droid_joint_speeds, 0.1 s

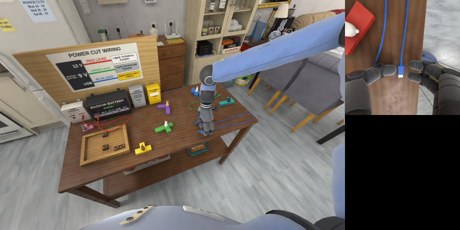R joints 106 31 -127 117 -64 10 -27, 599 -179 15, -19 -6 -98, -93 -30 20, 28, tips 0 -26 159, 15 24 160, -15 24 160. Torso joints 669. Base. Head 2 48. Camera 135 -3 682, 66 2 -75, 3 -100 0

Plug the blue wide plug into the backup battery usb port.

[-0.02, 0.14, 0.00, 0.21, 0.15, -0.46, 0.07, 0.82, 0.000, 0.000, 0.000, 0.000, 0.000, 0.000, 0.000, 0.000, 0.000, 0.000, 0.000, 0.000, 0.00, 0.00, 0.00]
